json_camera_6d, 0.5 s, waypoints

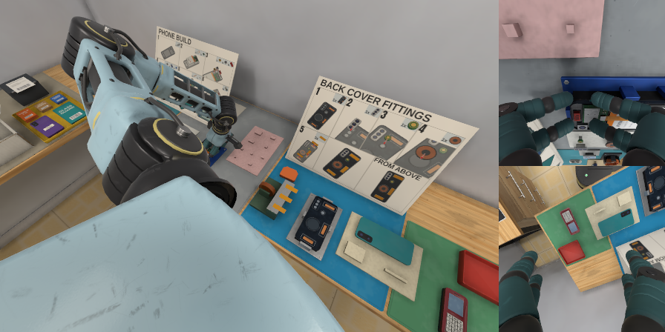R 505 127 267, 0 57 82, -53 -70 49, 112, tips 19 -66 131, 19 66 131, -19 66 131, -19 -66 131. L -130 -73 786, -27 39 88, -56 68 -47, 19, tips 19 18 110, 19 -17 110, -19 -17 109, -19 17 109. Base. Head 58 55. Camera 624, 0 -57 -82
{"right": {"position": [0.505, 0.127, 0.267], "rotation": [-0.848, 0.435, -0.304, -0.530, -0.695, 0.486], "gripper": 0.112, "thumb": [0.019, -0.066, 0.131], "index": [0.019, 0.066, 0.131], "middle": [-0.019, 0.066, 0.131], "ring": [-0.019, -0.066, 0.131]}, "left": {"position": [-0.130, -0.073, 0.786], "rotation": [0.784, 0.619, -0.039, -0.561, 0.681, -0.471], "gripper": 0.019, "thumb": [0.019, 0.018, 0.110], "index": [0.019, -0.017, 0.110], "middle": [-0.019, -0.017, 0.109], "ring": [-0.019, 0.017, 0.109]}, "base": [0.000, 0.000, 0.000], "head": [1.012, 0.961]}

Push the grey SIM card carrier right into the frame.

{"right": {"position": [0.505, 0.127, 0.267], "rotation": [-0.848, 0.435, -0.304, -0.530, -0.695, 0.486], "gripper": 0.112, "thumb": [0.019, -0.066, 0.131], "index": [0.019, 0.066, 0.131], "middle": [-0.019, 0.066, 0.131], "ring": [-0.019, -0.066, 0.131]}, "left": {"position": [-0.132, -0.074, 0.786], "rotation": [0.784, 0.620, -0.039, -0.561, 0.681, -0.471], "gripper": 0.018, "thumb": [0.019, 0.017, 0.109], "index": [0.019, -0.017, 0.109], "middle": [-0.019, -0.017, 0.109], "ring": [-0.019, 0.017, 0.109]}, "base": [0.000, 0.000, 0.000], "head": [1.012, 0.961]}
